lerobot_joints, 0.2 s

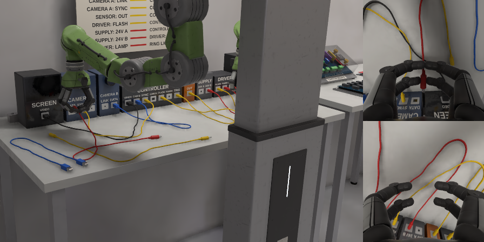R joints 29 -18 76 54 59 -146 -84, 437 -391 74, 0 0 -100, -42 91 0, 40, tips 18 -28 131, 18 28 130, -18 28 131, -18 -28 131. L joints 16 -6 69 47 119 148 8, 502 320 76, -4 0 -100, 9 100 0, 0, tips 18 8 130, 18 -5 130, -18 -12 130, -18 13 130. Torso joints 729. Base. Camera -959 972 551, 76 -57 -30, -60 -80 2
{"right_j1.pos": 28.5, "right_j2.pos": -18.3, "right_j3.pos": 75.9, "right_j4.pos": 54.3, "right_j5.pos": 58.8, "right_j6.pos": -146.3, "right_j7.pos": -84.3, "right_grip.pos": 32, "right_thumb_x.pos": 18.1, "right_thumb_y.pos": -28.2, "right_thumb_z.pos": 131.2, "right_index_x.pos": 18.4, "right_index_y.pos": 28.2, "right_index_z.pos": 130.4, "right_middle_x.pos": -18.4, "right_middle_y.pos": 27.9, "right_middle_z.pos": 130.8, "right_ring_x.pos": -18.4, "right_ring_y.pos": -27.8, "right_ring_z.pos": 130.9, "left_j1.pos": 15.8, "left_j2.pos": -5.5, "left_j3.pos": 68.7, "left_j4.pos": 47.4, "left_j5.pos": 118.6, "left_j6.pos": 148.4, "left_j7.pos": 8.3, "left_grip.pos": 0, "left_thumb_x.pos": 18.2, "left_thumb_y.pos": 8.5, "left_thumb_z.pos": 130.0, "left_index_x.pos": 18.4, "left_index_y.pos": -4.5, "left_index_z.pos": 130.0, "left_middle_x.pos": -18.4, "left_middle_y.pos": -12.2, "left_middle_z.pos": 130.1, "left_ring_x.pos": -18.4, "left_ring_y.pos": 12.9, "left_ring_z.pos": 130.2, "t1.pos": 728.7, "forward.pos": 0.0, "left.pos": 0.0, "turn_left.pos": 0.0}

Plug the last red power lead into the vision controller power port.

{"right_j1.pos": 28.5, "right_j2.pos": -18.3, "right_j3.pos": 75.9, "right_j4.pos": 54.3, "right_j5.pos": 58.8, "right_j6.pos": -146.2, "right_j7.pos": -84.4, "right_grip.pos": 32, "right_thumb_x.pos": 18.1, "right_thumb_y.pos": -28.2, "right_thumb_z.pos": 131.0, "right_index_x.pos": 18.4, "right_index_y.pos": 28.3, "right_index_z.pos": 130.3, "right_middle_x.pos": -18.4, "right_middle_y.pos": 28.2, "right_middle_z.pos": 131.0, "right_ring_x.pos": -18.4, "right_ring_y.pos": -27.9, "right_ring_z.pos": 130.8, "left_j1.pos": 12.4, "left_j2.pos": -15.3, "left_j3.pos": 76.5, "left_j4.pos": 51.1, "left_j5.pos": 119.7, "left_j6.pos": 148.2, "left_j7.pos": -3.6, "left_grip.pos": 0, "left_thumb_x.pos": 18.2, "left_thumb_y.pos": 7.2, "left_thumb_z.pos": 129.6, "left_index_x.pos": 18.4, "left_index_y.pos": -2.2, "left_index_z.pos": 128.3, "left_middle_x.pos": -18.4, "left_middle_y.pos": -9.1, "left_middle_z.pos": 128.7, "left_ring_x.pos": -18.4, "left_ring_y.pos": 9.8, "left_ring_z.pos": 128.8, "t1.pos": 728.7, "forward.pos": 0.0, "left.pos": 0.1, "turn_left.pos": 0.0}
